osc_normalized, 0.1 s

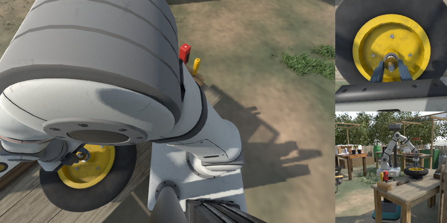R 40 476 181, 1 1 -100, 79 -61 0, 33. Base. Head 2 66. Camera -17 153 736, 41 1 -91, 3 -100 0

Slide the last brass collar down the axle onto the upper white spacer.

[0.000, 0.000, -0.005, 0.000, 0.000, 0.000, 0.51, 0.000, 0.000, 0.000, 0.000, 0.000]
